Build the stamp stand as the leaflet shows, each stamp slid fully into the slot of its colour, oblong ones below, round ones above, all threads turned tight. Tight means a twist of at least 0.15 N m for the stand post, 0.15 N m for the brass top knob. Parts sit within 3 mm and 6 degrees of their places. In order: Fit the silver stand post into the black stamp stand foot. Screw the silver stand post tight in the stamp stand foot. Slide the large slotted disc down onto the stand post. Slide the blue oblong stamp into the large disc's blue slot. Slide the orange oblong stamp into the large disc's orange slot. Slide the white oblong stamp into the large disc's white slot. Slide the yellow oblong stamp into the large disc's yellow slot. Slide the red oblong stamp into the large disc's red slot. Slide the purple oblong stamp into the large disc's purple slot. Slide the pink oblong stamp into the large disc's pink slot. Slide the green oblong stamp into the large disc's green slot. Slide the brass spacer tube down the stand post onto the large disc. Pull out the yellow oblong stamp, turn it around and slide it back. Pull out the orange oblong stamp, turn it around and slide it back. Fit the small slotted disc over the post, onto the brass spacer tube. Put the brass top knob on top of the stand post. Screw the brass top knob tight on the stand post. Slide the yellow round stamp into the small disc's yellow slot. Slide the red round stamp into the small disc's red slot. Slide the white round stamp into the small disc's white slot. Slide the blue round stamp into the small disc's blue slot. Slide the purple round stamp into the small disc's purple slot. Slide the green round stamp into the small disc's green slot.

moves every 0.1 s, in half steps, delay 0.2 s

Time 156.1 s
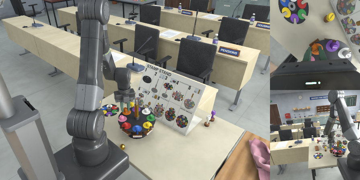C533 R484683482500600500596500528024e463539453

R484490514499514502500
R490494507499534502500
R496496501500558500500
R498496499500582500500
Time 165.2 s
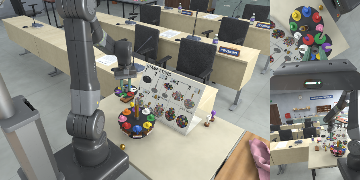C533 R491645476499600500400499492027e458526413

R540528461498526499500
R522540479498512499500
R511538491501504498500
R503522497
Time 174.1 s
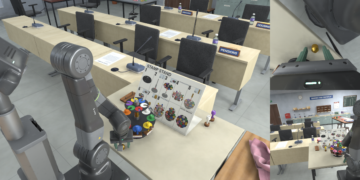C533 R483707434497597524401500489049e453565399

R500500500500500500473
hold
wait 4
R500496500e501496502
R500488500e501488502
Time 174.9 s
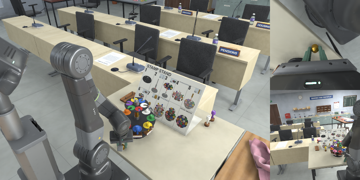C533 R483707434497597524401500489025e453565399

R500476500e501476502
R500464500e500464500
R499452502e493458490
R499446502e488458478
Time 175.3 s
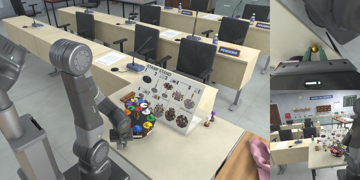C533 R483702434497597524401500489025e452560398

R500448500e489458480
R502454501e496458493
R502460501e503458505
R500460500e503458505
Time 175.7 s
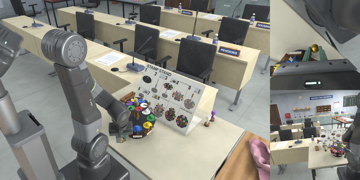C533 R483691434498597524401500489025e450551395

R500458500e501458502
R500458500e502458501
R500458500e501458502
R500458500e500458500
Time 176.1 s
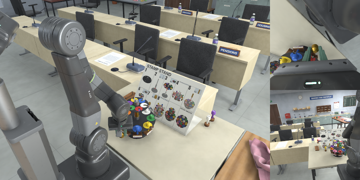C533 R483682434497597524401500489025e451542395

R500456500e499458498
R500456500e499458498
R499458502e501458502
R499462502e506458508
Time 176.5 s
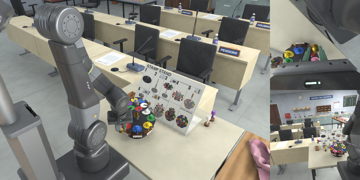C533 R483673434497597524401500489025e450533395

R500470500e516458523
R502482501e514470523
R502494501
hold
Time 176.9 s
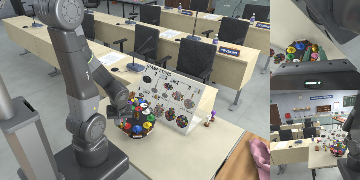C533 R483667434497597524401500489025e453525399

hold
hold
hold
R500484500498498499500
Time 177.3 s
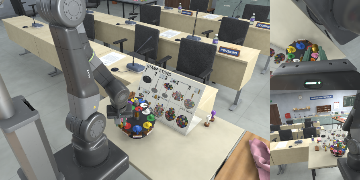C533 R483667434497597524401500489025e453525399

R501470502500490500500
R504462509500466500500
R510462517500438500500
R515464527500414500500
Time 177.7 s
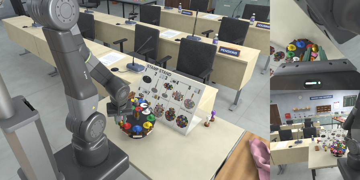C533 R483662434495597524402500478025e448525392

R516470532500398500500
R517476534500392500500
R519480535500390500500
R521482535500390500500
